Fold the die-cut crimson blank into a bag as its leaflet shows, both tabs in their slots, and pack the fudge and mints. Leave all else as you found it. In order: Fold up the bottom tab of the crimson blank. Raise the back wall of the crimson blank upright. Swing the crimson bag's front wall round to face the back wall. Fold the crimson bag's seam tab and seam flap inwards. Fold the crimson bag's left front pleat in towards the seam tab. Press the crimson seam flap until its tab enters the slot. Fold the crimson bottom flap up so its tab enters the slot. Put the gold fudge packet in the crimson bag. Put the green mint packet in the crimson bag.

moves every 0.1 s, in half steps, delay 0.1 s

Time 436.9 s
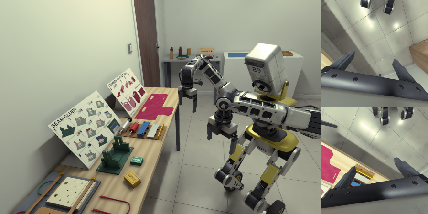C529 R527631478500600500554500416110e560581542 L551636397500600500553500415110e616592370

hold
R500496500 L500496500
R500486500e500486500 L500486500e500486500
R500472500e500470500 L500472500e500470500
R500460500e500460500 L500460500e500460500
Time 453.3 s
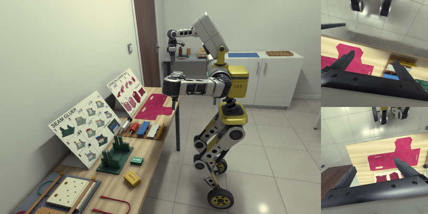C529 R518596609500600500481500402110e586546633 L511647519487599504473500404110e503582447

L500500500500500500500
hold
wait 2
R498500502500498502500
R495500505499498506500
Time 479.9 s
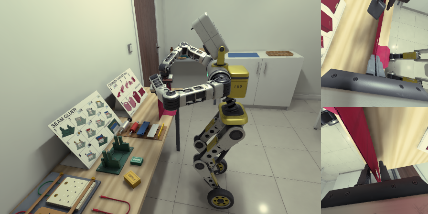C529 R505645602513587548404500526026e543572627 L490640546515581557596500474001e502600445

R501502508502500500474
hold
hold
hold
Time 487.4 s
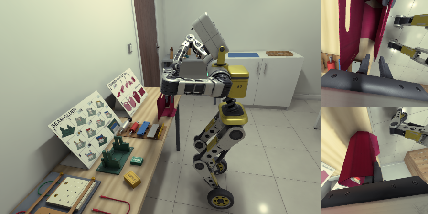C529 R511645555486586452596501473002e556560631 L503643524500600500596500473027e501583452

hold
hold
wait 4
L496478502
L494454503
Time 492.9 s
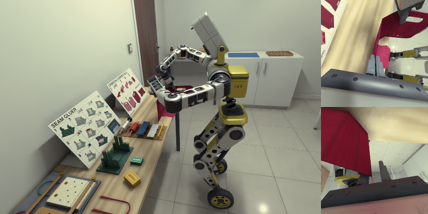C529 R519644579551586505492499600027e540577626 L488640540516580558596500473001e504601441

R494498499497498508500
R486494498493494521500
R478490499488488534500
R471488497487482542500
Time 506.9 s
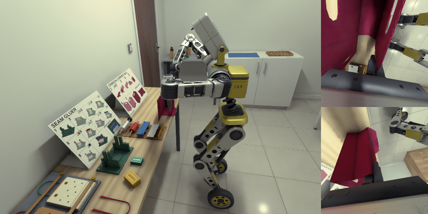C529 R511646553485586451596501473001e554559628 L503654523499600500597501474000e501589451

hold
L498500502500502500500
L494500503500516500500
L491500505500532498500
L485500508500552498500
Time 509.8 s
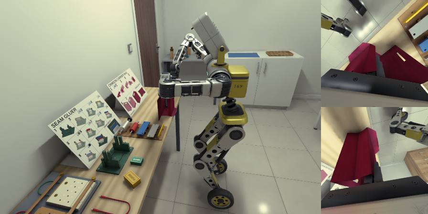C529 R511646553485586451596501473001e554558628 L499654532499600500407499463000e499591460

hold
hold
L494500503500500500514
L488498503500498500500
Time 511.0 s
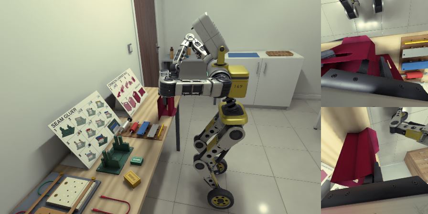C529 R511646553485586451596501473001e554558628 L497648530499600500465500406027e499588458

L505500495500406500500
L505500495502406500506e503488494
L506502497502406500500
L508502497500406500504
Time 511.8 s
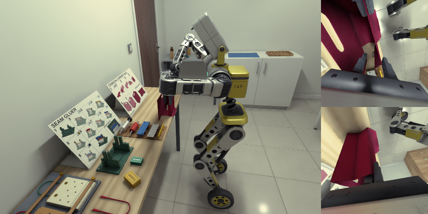C529 R511646553485586451596501473001e554558628 L500649529499600500581500442043e500585457

L506524501500448500500
L502528502500472500503
L500518502502488500500e499504504
Le500496502
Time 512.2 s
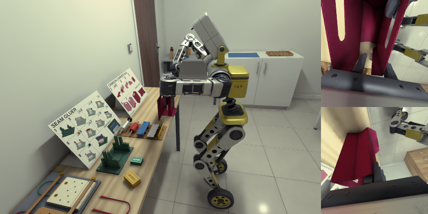C529 R511646553485586451596501473001e554558628 L502654529500600500596500472046e499587458

L500502500500500500500
hold
L498500500
hold
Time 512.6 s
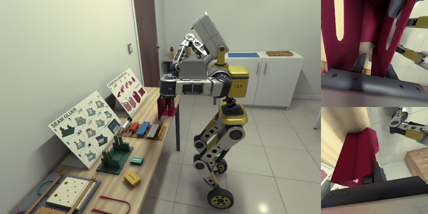C529 R511646553485586451596501473001e554558628 L502654529499600500596501472046e499586458

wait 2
L504500500500476500500
L508500497500454500496
L506500497500452500500
L504502498500464500485
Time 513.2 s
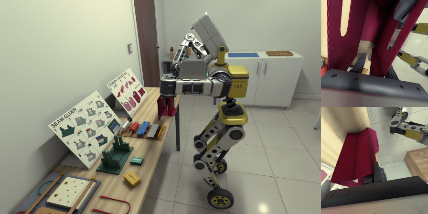C529 R511646553485586451596501473001e554558628 L503654529499600500600501497042e500586458

L500502496500492500500
L497502492500522498487
L495500493500538498500
L495500495500542500492
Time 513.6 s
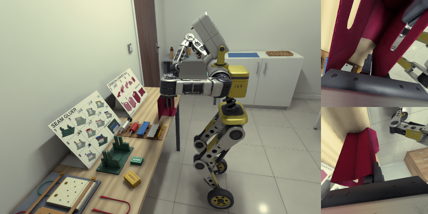C529 R511646553485586451596501473001e554558628 L502654528500600500599500489016e500587457

L498500496500546500484
L498502496500546500500
L498502498500530498500
L498502500500516498500
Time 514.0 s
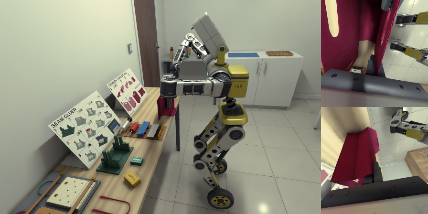C529 R511645553485586452596501472002e554558628 L502654527498600500592502460002e500587456

L496500502500536496500
L495500507498566496500e499498506
L495500509498584498500
L493502511498592498500
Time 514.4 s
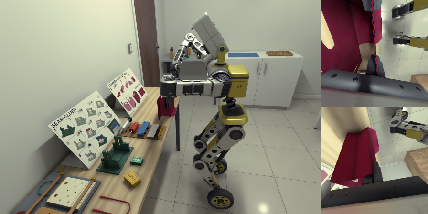C529 R511645553485586451596501473001e554558628 L501654528498600501567502426002e500587457

L494500513498594498500
L496500513498592498500
L498500514498592498500
L500500514498592498500
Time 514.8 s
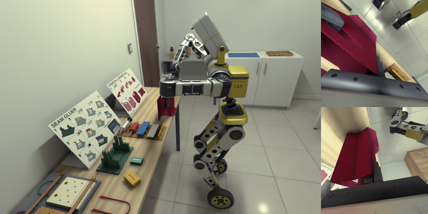C529 R511645553485586451596501473001e554558628 L500654531499600501513501401002e499589459

L502500514498590498500e498498518
L503500512498584498500
L505500509498572498500
L505500507498556500500
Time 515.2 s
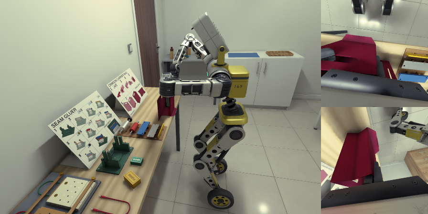C529 R511645553485586451596501473001e554558628 L501654533499600501450501413002e499589461

L502500504498518500500
L498500500498482500500
L495500495500450502500
L495500491500426502500
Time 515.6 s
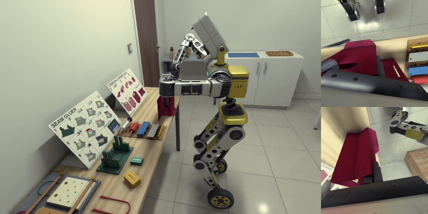C529 R511646553485586451596501473001e554558628 L501654533500600500447500415002e499590462

L495500491500420502500
L497500490498426502500
L497500490498438500500e501490496
L499500492498450500526
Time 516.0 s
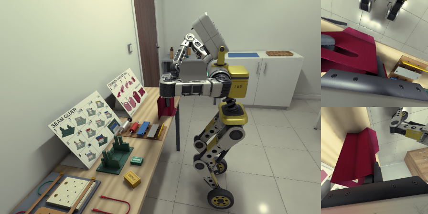C529 R511646553485586451596501473001e554558628 L501654531500600501500501400002e499589459

L500500496498470500500
hold
hold
L498498498
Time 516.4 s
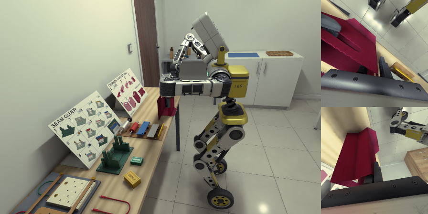C529 R511646553485586451596501473001e554558628 L501654531500600500518500402028e499588459

L490482497
L481464496500498500500
L479452493504484500500
L480446486508466497497
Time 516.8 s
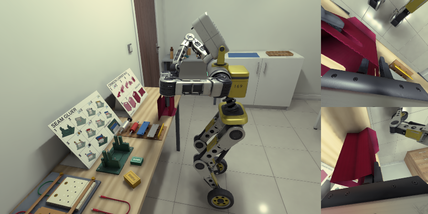C529 R511646553485586451596501473001e554558628 L498648530500600500520500402028e500585457

L484444482513446492500
L485442478515434490500
L483446478513428488500
L477452481510428487500e517478462
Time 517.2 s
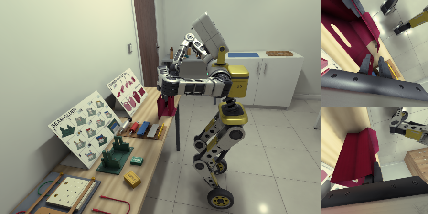C529 R511646553485586451596501473001e554558628 L495636526503599511559507419025e503582447

L466470486506426487500
L455488491503428488500
L457508495499444490500
L465520496497462494500
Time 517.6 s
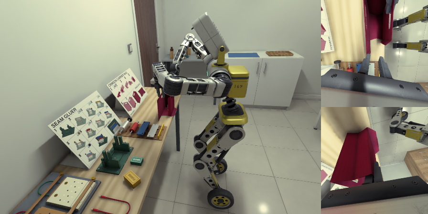C529 R511646553485586451596501473001e554558628 L486631523505598517593502464025e504580444

L480516498500480498500
hold
L498502500500498500500
hold
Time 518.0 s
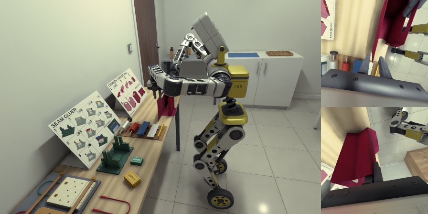C529 R511646553485586451596501473001e554558628 L484633522504598517596501474025e504581445

hold
hold
R502514500 L500512500500500500497
R502516500 L500524500
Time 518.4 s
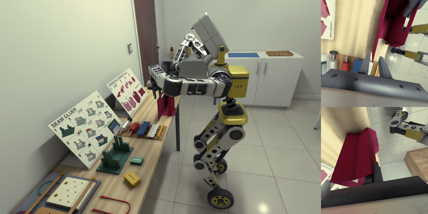C529 R511646553485586451596501473001e554558628 L484634523504598517596501474022e504581445

L498530500
L498526500500498500500
L498516500
L498506500500500500478
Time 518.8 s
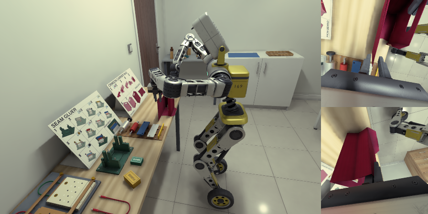C529 R511646553485586451596501473001e554558628 L484639522504598517597501475007e504584445

hold
hold
hold
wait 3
L506502499
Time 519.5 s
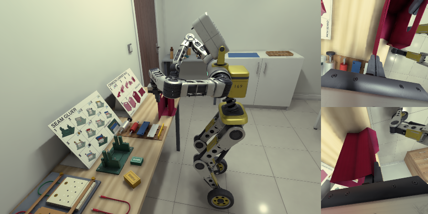C529 R511646553485586451596501473001e554558628 L484639522503598517597501474001e504584444

L514502498
L524502501500496498500
L531502504500494498500
L533502510500490498500
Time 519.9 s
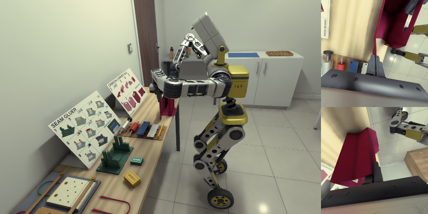C529 R511646553485586451596501473001e554558628 L489639523503598517598501478001e504583443

L532502514500486498500
L529502521500482498500
L527502525500478498500
L522502528500474498500e495486525
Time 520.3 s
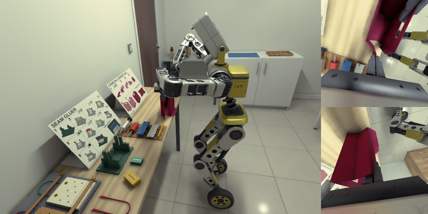C529 R511646553485586451596501473001e554558628 L495639527500598518600501493001e504582445

L516502530500472498500e495482527
L510502533500470500500
L506502535500468500500
L498502534500464498500
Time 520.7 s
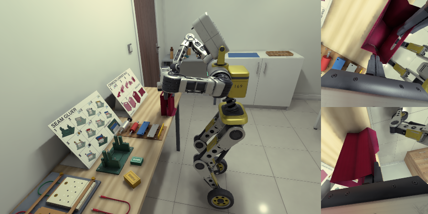C529 R511646553485586451596501473001e554558628 L497639533496598518599501514001e502578452

L494502533500464498500
L491502527500470498500
L490502519500474498500
L495502511500474498500
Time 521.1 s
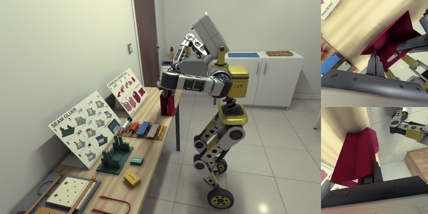C529 R511646553485586451596501473001e554558628 L496639539493598517593500537001e502577458

L501502506500472500500
L506502501500460498500
L508502501500448498500
L510502501500442498500
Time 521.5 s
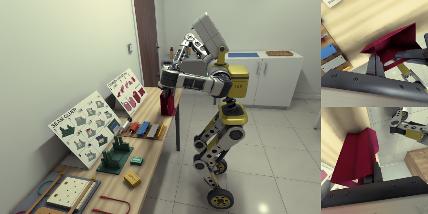C529 R511646553485586451596501473001e554558628 L498639539487598513574500567001e502575460

L512502499500444498500e506478517
L511502491500456498500
L510502485500474498500
L506502485
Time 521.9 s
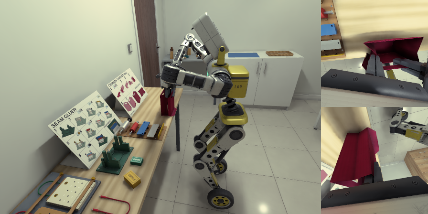C529 R511646553485586451596501473001e554558628 L500639538484598510553500585001e503571462

L503502488
hold
hold
hold
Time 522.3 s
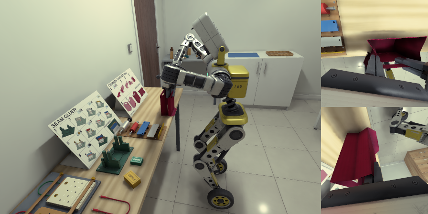C529 R511646553485586451596501473001e554558628 L500639536484598510553500585001e503571460

hold
L498502498498500496519
L495504495488496481500
L495504491482490468529
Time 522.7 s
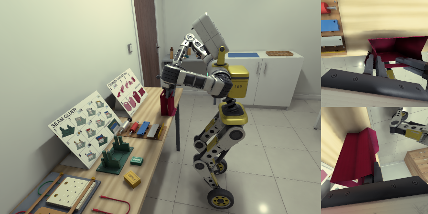C529 R511646553485586451596501473001e554558628 L500639535489599506552501586020e503572461

L495502491489480475500
L495502491497468490508
L497502490498460498500
L499500494500456500500
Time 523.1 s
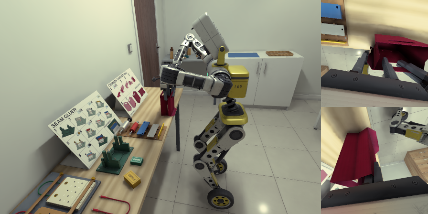C529 R511646553485586451596501473001e554558628 L500640533500600500532500595046e502573462

L503500496500458502500
L506502497500464500500
L504502500500478500500
L500500502500494500494
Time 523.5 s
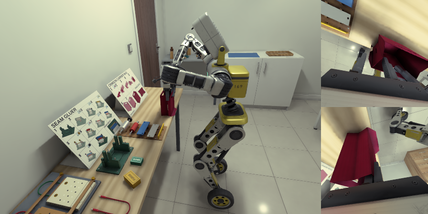C529 R511646553485586451596501473001e554558628 L501640532499600500506500600044e503571462

L501500506500512500500
L501502510500524500492
L501502512500532500500
L501502512500536498490
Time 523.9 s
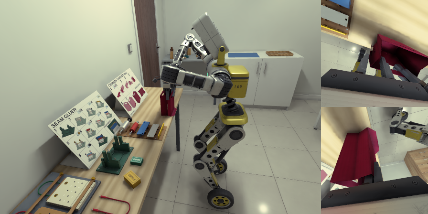C529 R511646553485586451596501473001e554558628 L501640534499600500525500597023e503572463

L501500506500540500500
L502500502500544500491
L502500500500540500500
L502500502500534500486
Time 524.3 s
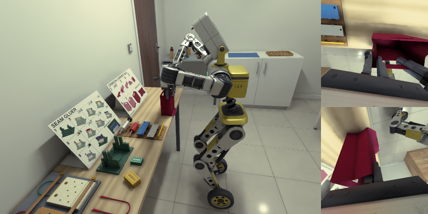C529 R511646553485586452596501473002e554558628 L501640534499600499552501585004e502574463

L498500498500522500500
L498502502502510498500
hold
hold
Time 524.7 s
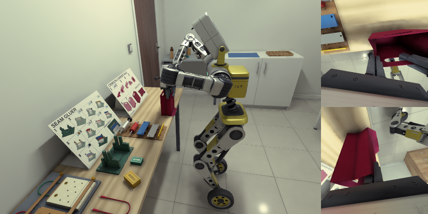C529 R511646553485586452596501473001e554558628 L501640534499600500559501581002e502574463

hold
L498500502502500500522
hold
hold
hold
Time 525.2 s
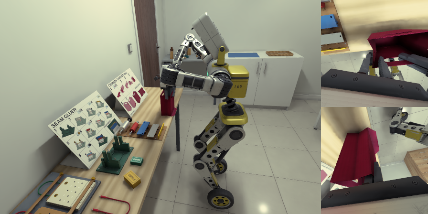C529 R511646553485586452596501473001e554558628 L501640534499600500559500581024e502574463

L498488500e504488500
L498462498500504500500e507476495
L493452495504516500500
L484462488512534501500
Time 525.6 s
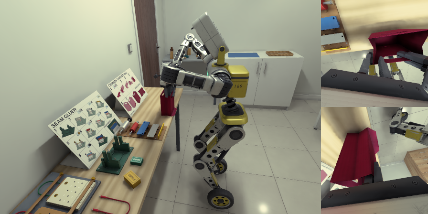C529 R511646553485586452596501473001e554558628 L501633534499600502563499578024e503571461

L478476483519550504500
L473488479521560507500
L473496477522564511500
L477500477522560513500
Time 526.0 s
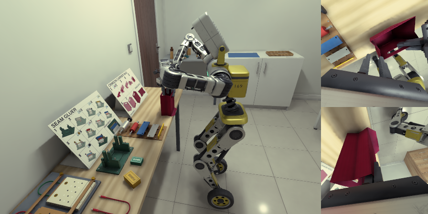C529 R511646553486586452596501473001e554558628 L495629529498598520592494539024e504576448

L487512477518544514500
L499528478514522512500
L516548480509498509500
L530566480506472503500
